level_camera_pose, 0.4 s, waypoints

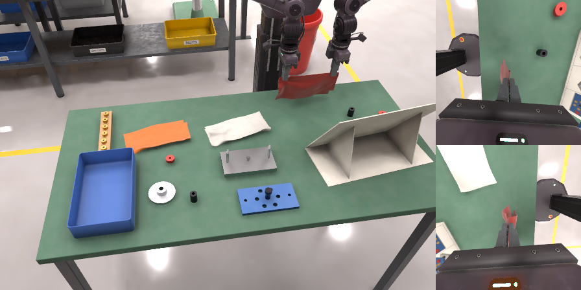R 258 866 1228, 0 100 0, -14 0 99, 3. L 459 867 1254, 0 100 0, 14 0 -99, 3. Base. Camera 1872, -1 72 70, 100 1 0
R565717557500600500486500599003 L615717564500600500514500401003 B500500500

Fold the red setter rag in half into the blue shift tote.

R564716558500600500486500599002 L615716564500600500514500401000
